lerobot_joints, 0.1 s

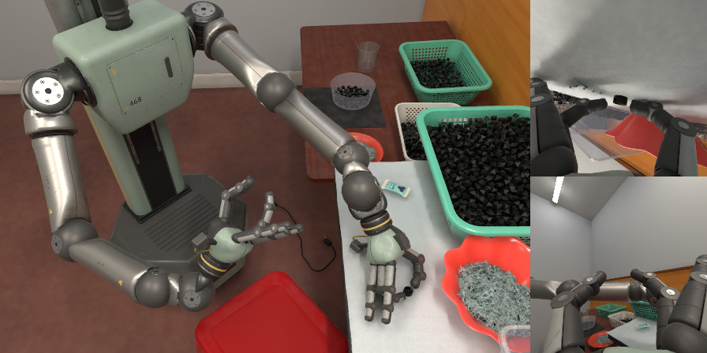R joints 43 24 -26 73 -34 63 144, 641 -76 214, 1 76 65, 100 -1 0, 35, tips 0 -28 145, 23 103 129, 0 25 147, -23 103 129. L joints 78 -4 -33 18 -26 -40 -38, 923 68 10, 72 -12 -69, 5 99 -13, 29, tips 0 24 129, 23 -100 131, 0 -23 130, -23 -100 131. Torso joints 449. Camera 1073 -409 813, -54 44 -72, 68 73 -6
{"right_j1.pos": 42.6, "right_j2.pos": 24.4, "right_j3.pos": -26.3, "right_j4.pos": 73.3, "right_j5.pos": -34.2, "right_j6.pos": 63.1, "right_j7.pos": 143.9, "right_grip.pos": 28, "right_thumb_x.pos": 0.0, "right_thumb_y.pos": -27.6, "right_thumb_z.pos": 144.6, "right_index_x.pos": 23.0, "right_index_y.pos": 102.6, "right_index_z.pos": 129.2, "right_middle_x.pos": 0.0, "right_middle_y.pos": 25.3, "right_middle_z.pos": 146.6, "right_ring_x.pos": -23.0, "right_ring_y.pos": 102.6, "right_ring_z.pos": 129.2, "left_j1.pos": 77.8, "left_j2.pos": -4.2, "left_j3.pos": -32.7, "left_j4.pos": 18.0, "left_j5.pos": -25.7, "left_j6.pos": -40.2, "left_j7.pos": -37.6, "left_grip.pos": 23, "left_thumb_x.pos": 0.0, "left_thumb_y.pos": 24.4, "left_thumb_z.pos": 128.6, "left_index_x.pos": 23.0, "left_index_y.pos": -100.2, "left_index_z.pos": 131.3, "left_middle_x.pos": 0.0, "left_middle_y.pos": -22.6, "left_middle_z.pos": 130.2, "left_ring_x.pos": -23.0, "left_ring_y.pos": -100.2, "left_ring_z.pos": 131.3, "t1.pos": 449.2}

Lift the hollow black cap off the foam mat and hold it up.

{"right_j1.pos": 42.7, "right_j2.pos": 24.3, "right_j3.pos": -26.4, "right_j4.pos": 73.1, "right_j5.pos": -34.2, "right_j6.pos": 63.1, "right_j7.pos": 143.9, "right_grip.pos": 28, "right_thumb_x.pos": 0.0, "right_thumb_y.pos": -27.0, "right_thumb_z.pos": 144.2, "right_index_x.pos": 23.0, "right_index_y.pos": 102.2, "right_index_z.pos": 129.5, "right_middle_x.pos": 0.0, "right_middle_y.pos": 25.6, "right_middle_z.pos": 146.7, "right_ring_x.pos": -23.0, "right_ring_y.pos": 102.2, "right_ring_z.pos": 129.5, "left_j1.pos": 77.7, "left_j2.pos": -4.5, "left_j3.pos": -32.5, "left_j4.pos": 17.0, "left_j5.pos": -25.2, "left_j6.pos": -39.7, "left_j7.pos": -38.2, "left_grip.pos": 17, "left_thumb_x.pos": 0.0, "left_thumb_y.pos": 19.4, "left_thumb_z.pos": 128.6, "left_index_x.pos": 23.0, "left_index_y.pos": -103.0, "left_index_z.pos": 128.6, "left_middle_x.pos": 0.0, "left_middle_y.pos": -17.6, "left_middle_z.pos": 130.2, "left_ring_x.pos": -23.0, "left_ring_y.pos": -103.0, "left_ring_z.pos": 128.6, "t1.pos": 449.0}
